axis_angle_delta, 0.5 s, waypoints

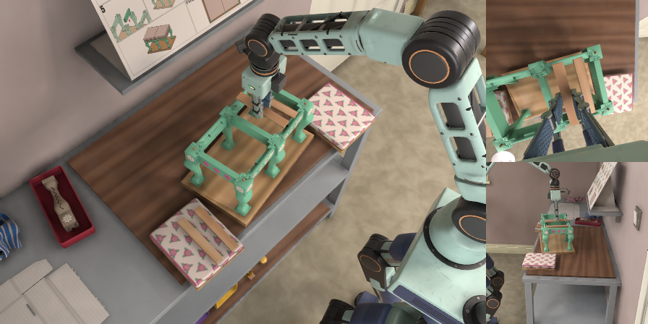R 575 -48 1000, 5 -13 -99, -3 -99 13, 22. Base. Camera 204 609 1966, 28 -44 -85, -82 -57 2

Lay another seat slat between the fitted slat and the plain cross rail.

position: -0.1 0.0 -1.2; rotation: -0.01 0.00 1.00 0.5; gripper: 0.0
